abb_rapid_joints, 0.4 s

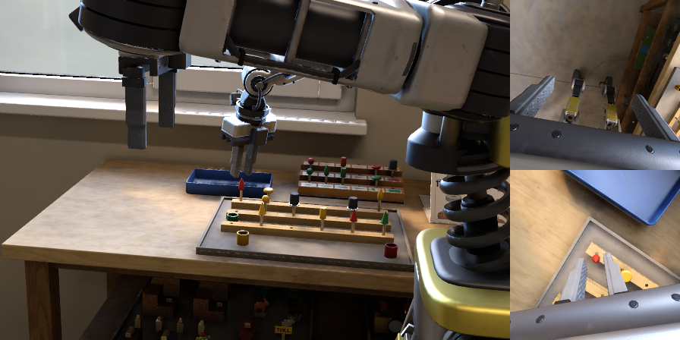R joints 63 85 -87 95 -105 60 -123, 384 -514 96, 15 -13 -98, -66 -75 0, 25. L joints 101 27 -86 104 -79 96 -102, 398 64 314, 0 0 -100, 0 -100 0, 110. Torso joints 461. Base. Camera 148 847 502, 14 -95 -28, -99 -16 4
T_ROB_R: MoveAbsJ [63.2,85.3,-86.8,95.2,-104.9,60.1,-123.0], vmax, fine, tool0;
T_ROB_R: g_MoveTo 24.7;
T_ROB_L: MoveAbsJ [100.7,27.0,-85.8,103.8,-78.5,96.4,-102.2], vmax, fine, tool0;
T_ROB_L: g_MoveTo 110.0;
Set_torso [460.6];
Set_base [0.0,0.0,0.0];

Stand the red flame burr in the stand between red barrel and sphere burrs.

T_ROB_R: MoveAbsJ [59.9,82.7,-88.5,92.1,-106.2,55.4,-122.1], vmax, fine, tool0;
Set_base [0.1,0.0,0.0];
